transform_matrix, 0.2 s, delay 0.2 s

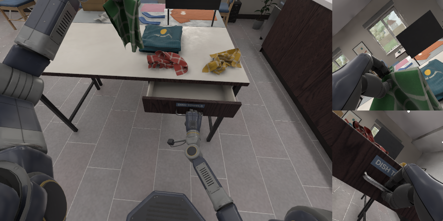R 565 -75 690, 79 0 -61, 61 1 79, 0, tips 15 41 123, 21 50 125, 5 46 123, -12 48 121, -28 55 109. L 774 248 1142, 64 -6 -77, -76 6 -64, 0, tips 16 -46 121, 21 -60 125, 4 -59 124, -13 -55 122, -27 -57 109. Base. Head 5 52. Camera 109 7 1302, 61 5 -79, 9 -100 0
right matrix: -0.008 0.614 0.789 0.565 1.000 0.008 0.004 -0.075 -0.004 0.789 -0.614 0.690; gripper: 0.000; thumb: 0.015 0.041 0.123; index: 0.021 0.050 0.125; middle: 0.005 0.046 0.123; ring: -0.012 0.048 0.121; little: -0.028 0.055 0.109
left matrix: -0.084 -0.764 0.640 0.774 -0.996 0.062 -0.058 0.248 0.005 -0.642 -0.766 1.142; gripper: 0.000; thumb: 0.016 -0.046 0.121; index: 0.021 -0.060 0.125; middle: 0.004 -0.059 0.124; ring: -0.013 -0.055 0.122; little: -0.027 -0.057 0.109
base: 0.000 0.000 0.000
head: 0.087 0.907

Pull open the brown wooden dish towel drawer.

right matrix: -0.005 0.612 0.791 0.529 1.000 0.004 0.004 -0.074 0.000 0.791 -0.612 0.692; thumb: 0.020 0.071 0.108; index: 0.019 0.031 0.116; middle: 0.005 0.041 0.120; ring: -0.012 0.044 0.119; little: -0.026 0.052 0.108
left matrix: -0.084 -0.764 0.640 0.774 -0.996 0.061 -0.058 0.249 0.005 -0.643 -0.766 1.142; thumb: 0.018 -0.057 0.116; index: 0.020 -0.050 0.122; middle: 0.004 -0.055 0.122
